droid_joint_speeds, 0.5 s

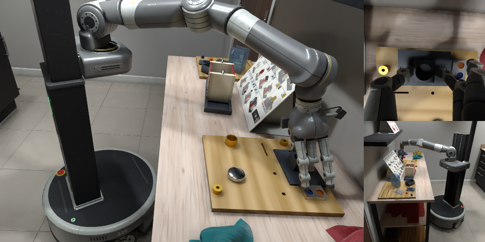R joints 44 76 -60 47 45 83 9, 435 -713 855, 19 -14 -97, -51 -86 3, 45, tips 0 -36 175, 30 107 171, 0 32 177, -30 102 173. Torso joints 717. Base. Camera -188 -994 1329, 46 69 -55, 86 -51 8

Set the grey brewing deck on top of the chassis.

[-0.09, -0.20, -0.02, 0.22, -0.10, 0.06, -0.10, 0.80, 0.000, 0.000, 0.000, 0.000, -0.009, 0.005, 0.000, 0.000, 0.000, 0.000, -0.005, 0.002, 0.000, 0.000, 0.000, 0.000]
